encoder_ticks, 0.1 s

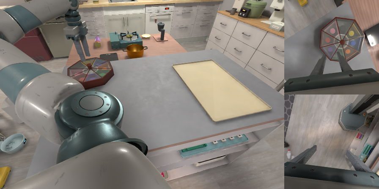R joints -13 125 28 117 -55 85 -142, 437 -394 294, 0 0 -100, 0 100 0, 128. L joints 76 125 -70 90 98 -98 -67, 125 816 178, 0 0 -100, 58 82 0, 48. Torso joints 645. Base. Head 62 44. Camera 90 74 536, 34 63 -70, 88 -47 0
1900,3467,2370,3383,1427,3012,436,128,2914,3466,1250,3077,3161,929,1281,48,645,0,0,2048,2754,2550

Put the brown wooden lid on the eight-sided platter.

done
